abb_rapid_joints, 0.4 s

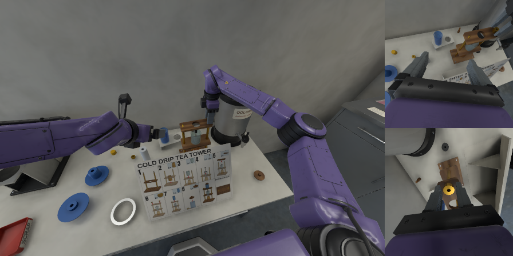R joints 94 38 98 74 46 126 90, 596 -226 305, 0 0 -100, -99 12 0, 35. L joints 152 35 50 127 76 47 56, 490 50 388, 64 -30 -71, -42 -91 0, 94. Torso joints 771. Base. Camera 130 -20 730, 69 -18 -70, -25 -97 0
T_ROB_R: MoveAbsJ [94.2,37.7,98.0,74.5,45.9,126.1,89.6], vmax, fine, tool0;
T_ROB_R: g_MoveTo 35.2;
T_ROB_L: MoveAbsJ [152.5,34.6,49.7,126.9,75.9,46.8,56.2], vmax, fine, tool0;
T_ROB_L: g_MoveTo 94.0;
Set_torso [771.0];
Set_base [0.0,0.0,0.0];

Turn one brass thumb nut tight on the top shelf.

T_ROB_R: MoveAbsJ [99.2,38.0,90.2,74.7,54.1,120.8,28.8], vmax, fine, tool0;
T_ROB_L: MoveAbsJ [152.4,34.5,49.7,126.9,75.8,46.7,56.3], vmax, fine, tool0;
